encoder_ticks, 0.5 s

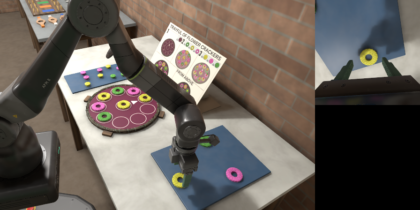R joints 10 50 83 0 46 -10, 566 -158 53, 0 0 -100, -1 -100 0, 78. Torso joints 465. Base. Camera 331 -606 739, 23 74 -63, 96 -26 4
2166,2618,2996,2051,2577,1937,78,465,0,0,2048

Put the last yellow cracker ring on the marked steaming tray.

2170,2629,2992,2049,2568,1935,78,465,0,0,2048
